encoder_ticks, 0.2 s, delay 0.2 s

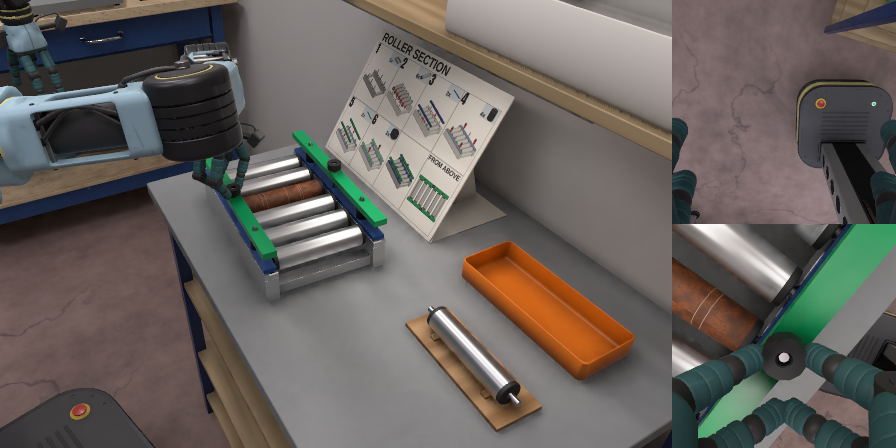R joints 107 53 -112 114 96 -78 -140, 434 -196 922, 0 0 -100, -95 -31 0, 18, tips 18 -17 130, 19 18 131, -19 5 126, -19 -5 126. L joints 105 86 -93 137 -81 97 -39, 329 291 993, 0 0 -100, 0 -100 0, 112, tips 19 66 131, 19 -66 131, -19 -66 131, -19 66 131. Torso joints 673. Base. Camera -52 -958 1482, 57 57 -59, 70 -71 0
3261,2647,770,3344,3136,1165,460,18,18,-17,130,19,18,131,-19,5,126,-19,-5,126,3239,3026,989,3603,1128,3154,1607,112,19,66,131,19,-66,131,-19,-66,131,-19,66,131,673,0,0,2048

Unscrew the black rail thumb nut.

3270,2652,761,3355,3138,1167,349,4,18,7,118,19,-18,110,-19,-17,112,-19,17,112,3239,3027,989,3604,1128,3154,1607,112,19,66,131,19,-66,131,-19,-66,131,-19,66,131,673,0,0,2048
